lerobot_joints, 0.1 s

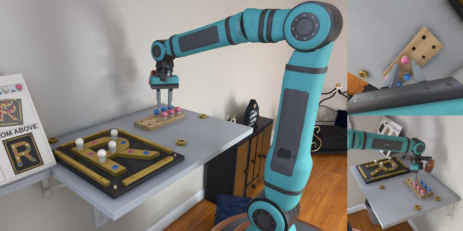R joints 10 -7 113 1 74 35, 563 -90 84, 0 1 -100, 71 70 1, 34. Camera -68 849 437, 50 -80 -33, -85 -53 1
{"j1.pos": 10.3, "j2.pos": -7.3, "j3.pos": 113.2, "j4.pos": 0.5, "j5.pos": 74.2, "j6.pos": 34.9, "grip.pos": 31}

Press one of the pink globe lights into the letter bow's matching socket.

{"j1.pos": 10.4, "j2.pos": -7.2, "j3.pos": 113.5, "j4.pos": 0.1, "j5.pos": 73.7, "j6.pos": 34.9, "grip.pos": 31}
